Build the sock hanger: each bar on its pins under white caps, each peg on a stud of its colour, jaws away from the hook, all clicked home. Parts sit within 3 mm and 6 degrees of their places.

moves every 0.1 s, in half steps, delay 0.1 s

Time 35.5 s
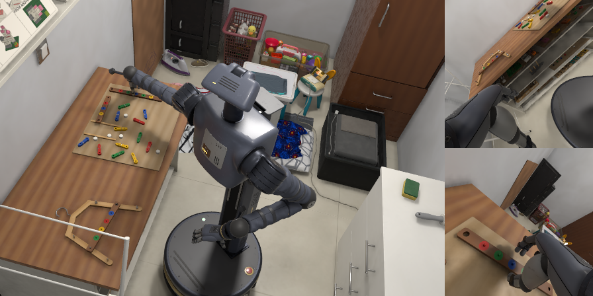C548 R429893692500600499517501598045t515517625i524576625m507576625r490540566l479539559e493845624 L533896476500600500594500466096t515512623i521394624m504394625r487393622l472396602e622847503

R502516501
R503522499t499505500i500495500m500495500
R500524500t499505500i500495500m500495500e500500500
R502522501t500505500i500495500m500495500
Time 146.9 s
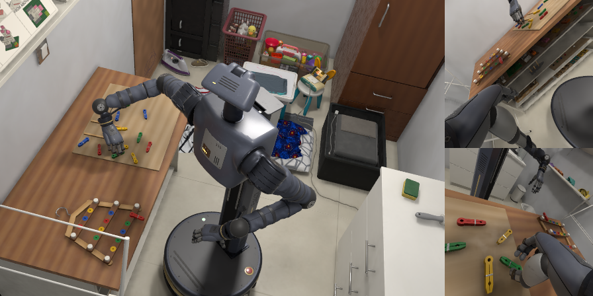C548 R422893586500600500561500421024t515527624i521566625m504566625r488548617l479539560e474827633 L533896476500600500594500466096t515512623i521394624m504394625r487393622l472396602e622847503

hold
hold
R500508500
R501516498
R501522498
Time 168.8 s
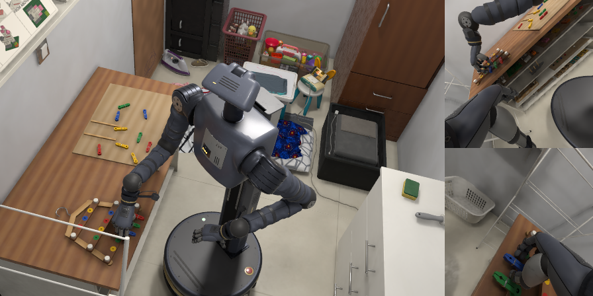C548 R449894480499600501476501403029t514523625i521567625m504567623r488550618l479539560e480867575 L533896476500600500594500466096t515512623i521394624m504394625r487393622l472396602e622847503

R499472502t500501500m500500501r500500499
R499472510500504500500t501503499i500499500m500499501r501496497
R491476537500514500500i500499501m500499502
R483480568500522500500t501503500m500499501
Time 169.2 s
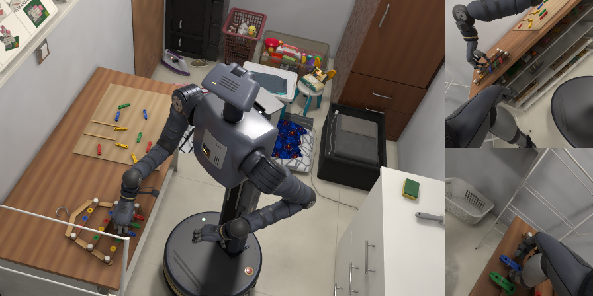C548 R448888483499600501472500404026t515526624i521567625m504567625r488549617l479539560e480866576 L533896476500600500594500466096t515512623i521394624m504394625r487393622l472396602e622847503

R477488591500528500500t500502500
R475496602500534500500e545490573
R475500603500536500500e552488571
R475500603500534500500e550482570
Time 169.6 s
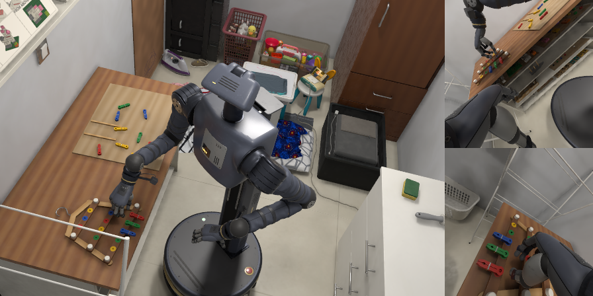C548 R442886504500600500449500414024t515527624i521566626m504566625r488548617l479539560e489864592 L533896476500600500594500466096t515512623i521394624m504394625r487393622l472396602e622847503

R473500601500534500500
R473500603502534501500
R475502603502534501500
R476502604500534500500
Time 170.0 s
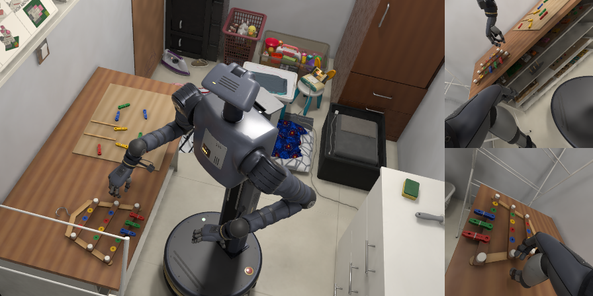C548 R436886527500600500429500430024t515527624i521566626m504566625r488548617l479539560e499859606 L533896476500600500594500466096t515512623i521394624m504394625r487393622l472396602e622847503

R483500604500534500500
R493500606502534501500
R504500605502532501500
R512500606500532500500
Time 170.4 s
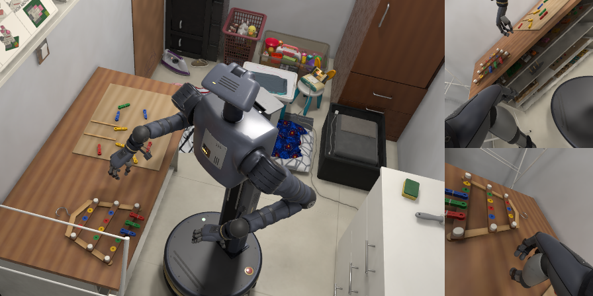C548 R434886551500600500413500450024t515527624i521566626m504566625r488548617l479539560e514851616 L533896476500600500594500466096t515512623i521394624m504394625r487393622l472396602e622847503

R516500605500532500500
R517500603502530501500
R517500603502530501500
R518500606500530500500
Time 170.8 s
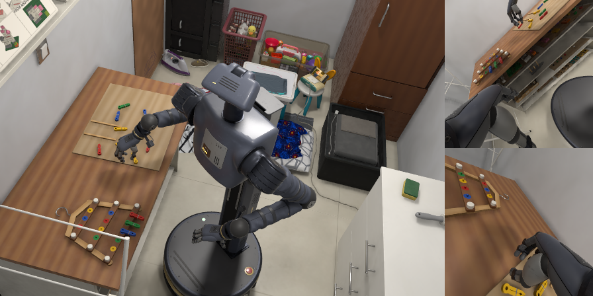C548 R437886574500600500404500472024t515527624i521566626m504566625r488548617l479539560e530841620 L533896476500600500594500466096t515512623i521394624m504394625r487393622l472396602e622847503

R518502606500530500500
R518502606500530500500
R516500605500530500500
R517502603503530499500
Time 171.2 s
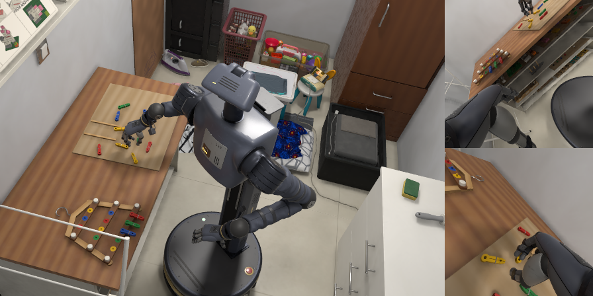C548 R441886600500600499400500498024t515527624i521566626m504566625r488548617l479539560e542832621 L533896476500600500594500466096t515512623i521394624m504394625r487393622l472396602e622847503

R516512593503528499500
R514522577500524500500
R508528545500514500500
R502528518
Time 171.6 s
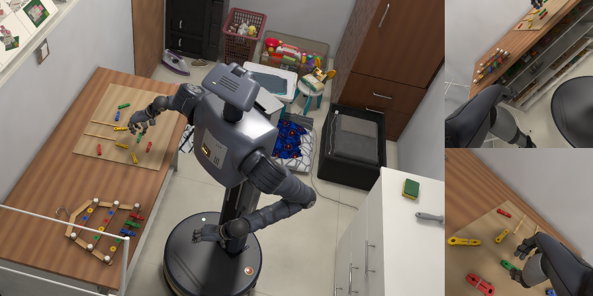C548 R443891614500600499401500512024t515527624i521566626m504566625r488548617l479539560e546830619 L533896476500600500594500466096t515512623i521394624m504394625r487393622l472396602e622847503

R499516502
hold
R501500498
hold
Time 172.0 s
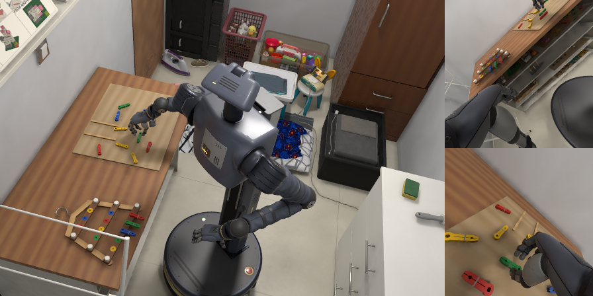C548 R443893614500600500401500512024t515527624i521566626m504566625r488548617l479539560e546830618 L533896476500600500594500466096t515512623i521394624m504394625r487393622l472396602e622847503

R500502500
R498508499
R499516497
R501522498
R502524501
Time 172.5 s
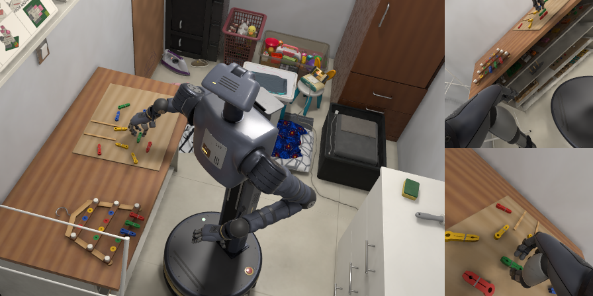C548 R443895614500600500401500512024t515527624i521566626m504566625r488548617l479539560e546832617 L533896476500600500594500466096t515512623i521394624m504394625r487393622l472396602e622847503

R500520500
R500516500
hold
Rr500500501
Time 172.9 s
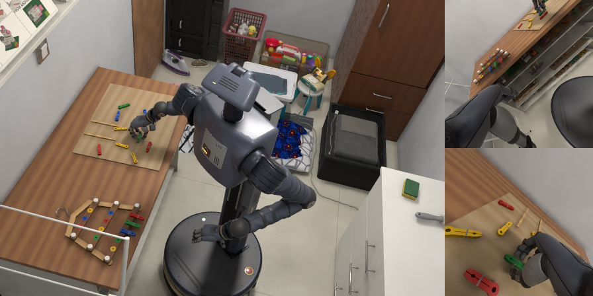C548 R443899614500600500401500512024t515527624i521566626m504566625r488548616l479539560e545833617 L533896476500600500594500466096t515512623i521394624m504394625r487393622l472396602e622847503

Rr501500501
Rr501499501
Rt500507500i500497500m500497500
Ri501496499r500501501
Ri501496499m500497500r499503502
Ri500496499m500496500r499505502
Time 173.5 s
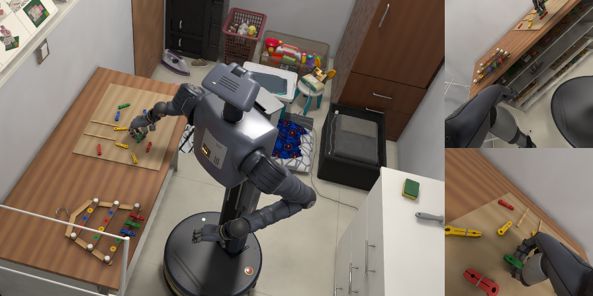C548 R443899614500600500401500512016t515533625i522563625m504564625r489546616l479539560e545833617 L533896476500600500594500466096t515512623i521394624m504394625r487393622l472396602e622847503

Rt500503500i500497500m500496500
Rt500504499i500497500m500496499r498505503
Rt501505499i500497500m500495499
Rt500503499i499497500m500495498
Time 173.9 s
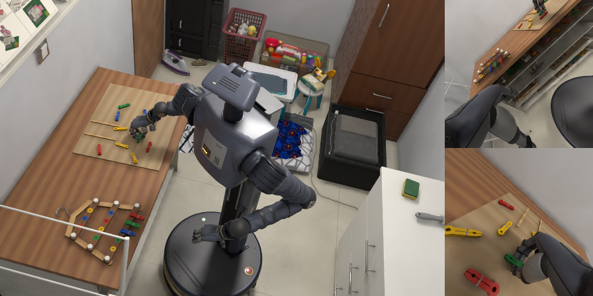C548 R443899614500600500401500512012t515534625i522561625m504561625r488548616l479539560e545833617 L533896476500600500594500466096t515512623i521394624m504394625r487393622l472396602e622847503

R500504500t501502499i499496499r500505503
hold
Rt501502499
Rt501503499
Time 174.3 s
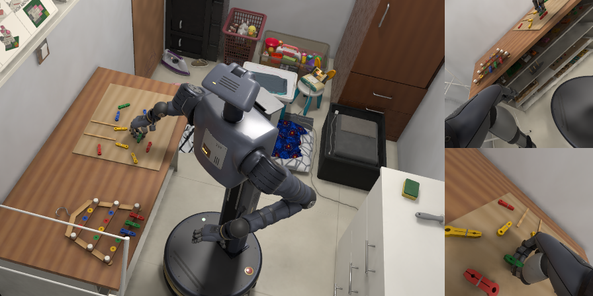C548 R443899614500600500401500512011t515533624i521559625m504559625r488548616l479539560e545833616 L533896476500600500594500466096t515512623i521394624m504394625r487393622l472396602e622847503

hold
R500502500
R500490500
R499474497
R498452482499496502500t500502500r500497498
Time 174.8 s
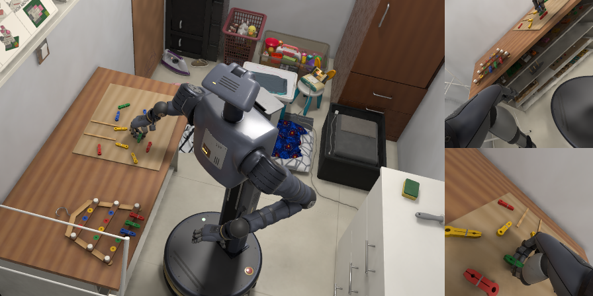C548 R443897614500600500401500512011t515533624i521559625m504559625r488550618l479539560e546832617 L533896476500600500594500466096t515512623i521394624m504394625r487393622l472396602e622847503

R494438462499490502500t500504500r500495497
R490452433500484500500t500505500r501494497
R484476407500478500500t499507499r501497498
R481492396500474500500t499508498r500501501
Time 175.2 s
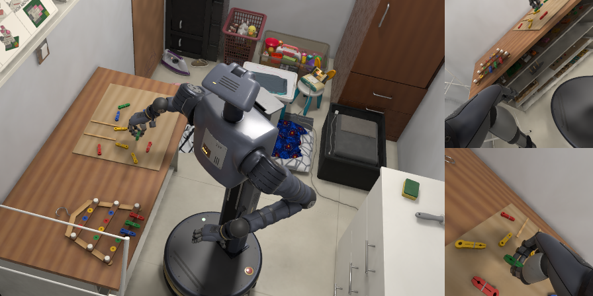C548 R441887600499600500400499500011t515533625i521559625m504558624r489545615l479539560e544833619 L533896476500600500594500466096t515512623i521394624m504394625r487393622l472396602e622847503

R480498393498472499500t499510497r500503501
R482500392498472499500
R482502392500472500500
R482502394500472500500
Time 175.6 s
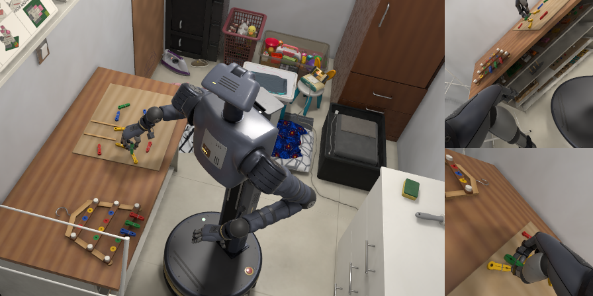C548 R438886579500600500402500482010t514534625i521559625m504559625r489547616l479539560e533842617 L533896476500600500594500466096t515512623i521394624m504394625r487393622l472396602e622847503

R482500394500472500500
R482498394500474500500
R482500392498474499500
R484500393498472499500
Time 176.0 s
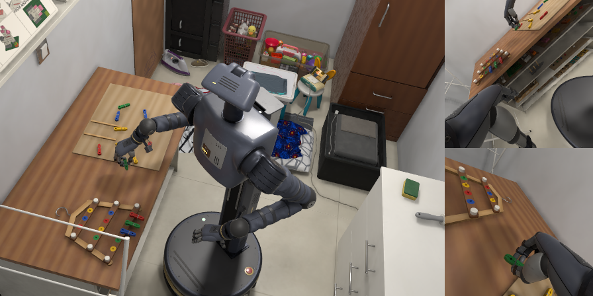C548 R434886556500600500407500462010t514534625i521560625m504559625r489547616l479539560e517853612 L533896476500600500594500466096t515512623i521394624m504394625r487393622l472396602e622847503

R486500394500472500500
R495500392500472500500
R506500392498470499500
R513500395498468499500
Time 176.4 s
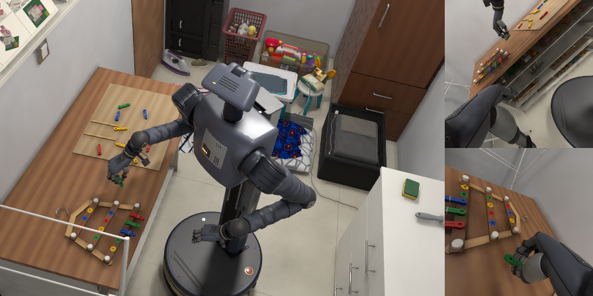C548 R433887532500600500418500443010t514534625i521560625m504559625r489547616l479539560e502861603 L533896476500600500594500466096t515512623i521394624m504394625r487393622l472396602e622847503

R520500395500468500500e453526441
R522500395500468500500
R522500393498470499500
R522500393498470499500
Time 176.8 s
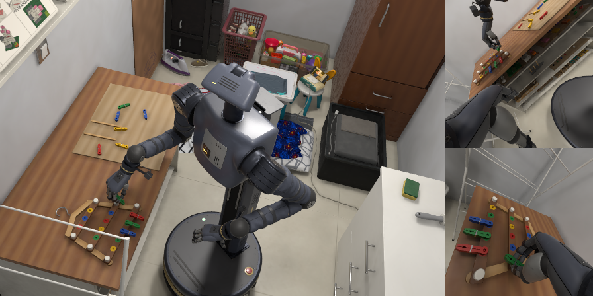C548 R437887508500600500434500425010t514534625i521560625m504559625r489547616l479539560e491866589 L533896476500600500594500466096t515512623i521394624m504394625r487393622l472396602e622847503

R524498396498468499500
R524498396498468499500
R522500395498468499500
R522506402498470499500e446492441
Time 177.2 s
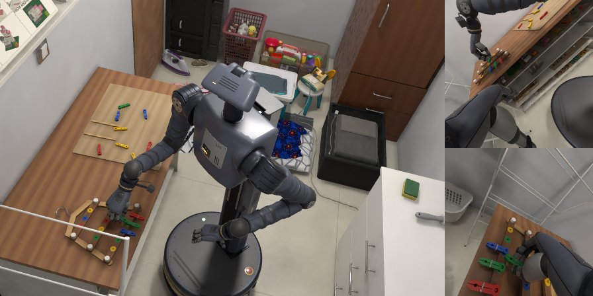C548 R443886485500600500454500411010t514534625i521560625m504559625r489548616l479539560e482867572 L533896476500600500594500466096t515512623i521394624m504394625r487393622l472396602e622847503

R518512417500476500500e451488453
R509520450500486500500
R505522479498494499500
R502514494
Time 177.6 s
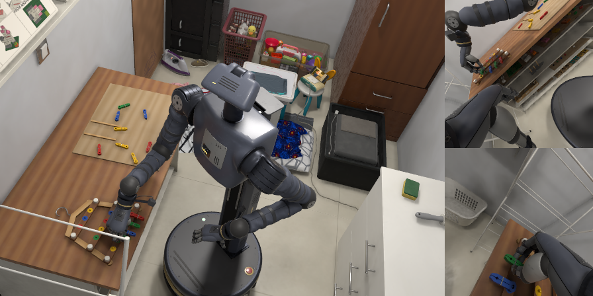C548 R446890470500600501469501405010t514534625i521560625m504559625r489548616l479539560e476866565 L533896476500600500594500466096t515512623i521394624m504394625r487393622l472396602e622847503

hold
R499500502
hold
hold
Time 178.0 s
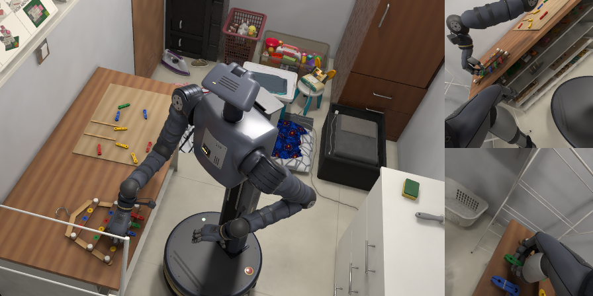C548 R446891470500600500469500405010t514534625i521560625m504559625r489548616l479539560e476866566 L533896476500600500594500466096t515512623i521394624m504394625r487393622l472396602e622847503

hold
R501502503500492500500
R501504503498486499500
R499506502498490499500
R500508500
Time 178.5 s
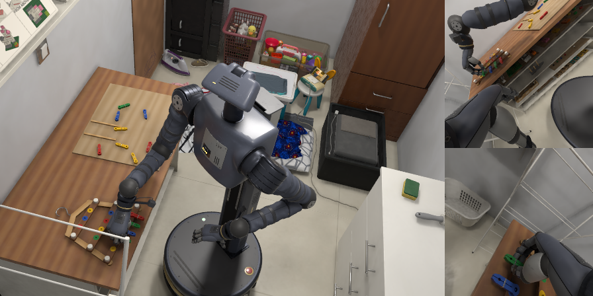C548 R446892470500600499475499403010t514534625i521560625m504559625r489548616l479539560e474865567 L533896476500600500594500466096t515512623i521394624m504394625r487393622l472396602e622847503

R501508498
R501508498
R498516499502500501500
R499526502503500499500t501500500r499501501
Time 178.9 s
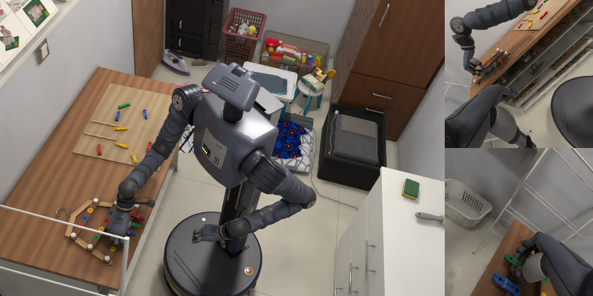C548 R446893470500600499475499403010t514534625i521560625m504559624r489547615l479539560e475865567 L533896476500600500594500466096t515512623i521394624m504394625r487393622l472396602e622847503

R501532504t501500499
R500536506505500498500r499503502
R499536510t501503498r499505503
R500536511t501505498
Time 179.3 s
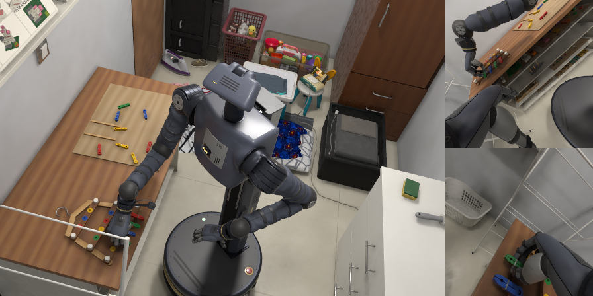C548 R446895469499600500476499403011t515532624i521559625m504557624r489543611l479539560e475865567 L533896476500600500594500466096t515512623i521394624m504394625r487393622l472396602e622847503

Rt500507498r500505503
R502526511
R502516507502500494500
R501506504501500496500
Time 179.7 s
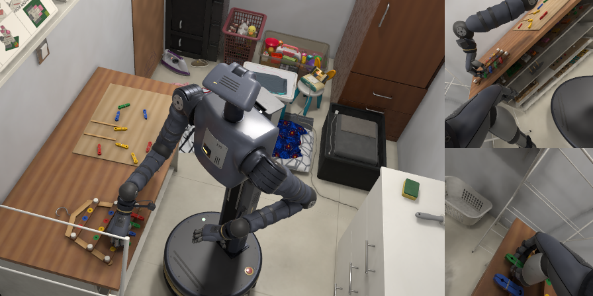C548 R446896469499600500476499403010t515533624i521559625m504558623r489544611l479539560e475865567 L533896476500600500594500466096t515512623i521394624m504394625r487393622l472396602e622847503

R499504502t499502501r500500501
Rt499503501r500500501
Rm500499500r500499501
Rt499505500
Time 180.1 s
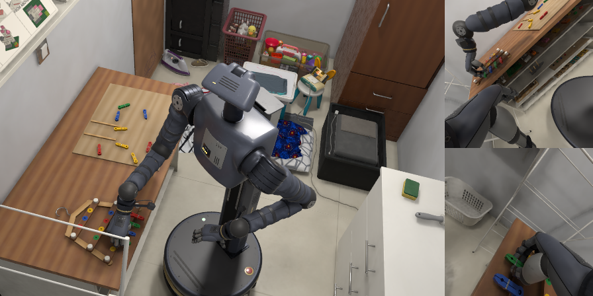C548 R446896469499600500476500403011t515532625i521559625m504557623r489544612l479539560e475865567 L533896476500600500594500466096t515512623i521394624m504394625r487393622l472396602e622847503

Rt499494500i500503500m500503500r499502502
Rt500495500i499503500r499505503
Rt502498499i499503500m501503500
Rt501495500i500503500m501503500
